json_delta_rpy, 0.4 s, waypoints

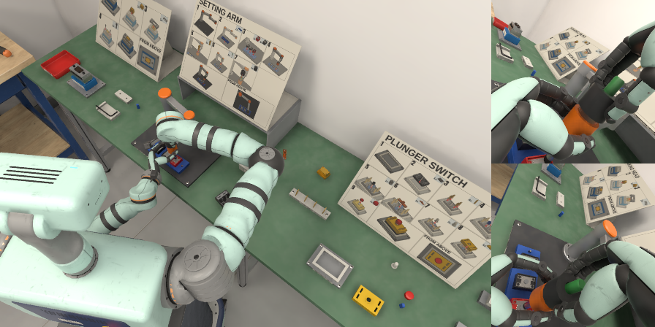R 499 6 152, -1 0 -100, 88 48 -1, 26, tips 8 17 104, 20 55 105, 6 54 105. L 497 7 109, 77 -63 -9, -64 -77 0, 25, tips 13 -19 104, 21 -57 105, 5 -57 105. Base. Camera -136 -354 1089, 53 9 -85, 16 -99 0

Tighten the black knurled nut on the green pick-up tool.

{"right": {"position": {"x": -1.0, "y": 1.8, "z": -0.7}, "rotation": {"roll": 0.1, "pitch": -0.3, "yaw": -49.3}, "grip": 0.14, "thumb": {"thumb_x": 10.3, "thumb_y": 32.9, "thumb_z": -12.0}, "index": {"index_x": -2.4, "index_y": -15.5, "index_z": -4.9}, "middle": {"middle_x": -1.3, "middle_y": -14.2, "middle_z": -6.2}}, "left": {"position": {"x": 0.1, "y": -1.0, "z": 0.7}, "rotation": {"roll": 0.1, "pitch": 0.0, "yaw": -0.2}, "grip": 0.13, "thumb": {"thumb_x": 1.6, "thumb_y": -30.6, "thumb_z": -11.2}, "index": {"index_x": -3.4, "index_y": 19.0, "index_z": -6.1}, "middle": {"middle_x": -0.8, "middle_y": 17.3, "middle_z": -8.0}}, "base": {"forward": 0.0, "left": 0.1, "turn_left": 0.0}}
